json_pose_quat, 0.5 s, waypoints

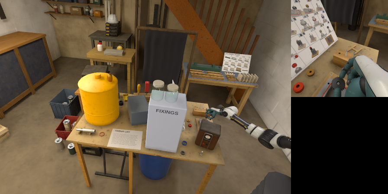R 585 -558 100, 41 36 -84, 66 -75 1, 14, tips 17 26 107, 18 65 108, 6 45 65, -10 42 58, -21 41 52. Base. Camera 403 654 1038, 48 -67 -57, -79 -61 5
{"arm": {"position": [0.585, -0.558, 0.100], "rotation": [0.098, -0.896, -0.340, -0.267], "gripper": 0.014, "thumb": [0.017, 0.026, 0.107], "index": [0.018, 0.065, 0.108], "middle": [0.006, 0.045, 0.065], "ring": [-0.010, 0.042, 0.058], "little": [-0.021, 0.041, 0.052]}, "base": [0.000, 0.000, 0.000]}

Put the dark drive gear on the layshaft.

{"arm": {"position": [0.585, -0.558, 0.074], "gripper": 0.000, "thumb": [0.016, 0.029, 0.105], "index": [0.018, 0.060, 0.106], "middle": [0.006, 0.045, 0.064], "ring": [-0.010, 0.043, 0.058]}, "base": [0.000, 0.000, -0.001]}
